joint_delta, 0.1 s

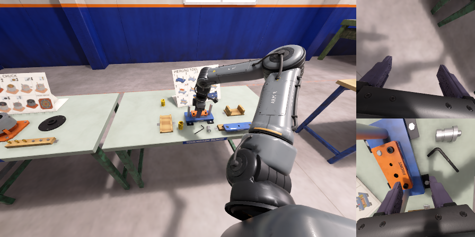R joints 26 124 -56 101 -54 20 69, 237 -712 978, 8 -11 -99, -30 95 -13, 56. L joints 40 29 -52 91 -72 -40 -77, 503 96 744, 23 -25 -94, -36 -92 16, 94. Torso joints 366. Base. Head -73 43. Camera 184 -79 1505, 21 -70 -68, -96 -29 0

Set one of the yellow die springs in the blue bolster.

R487505510519514491432500 B500500500 E501500
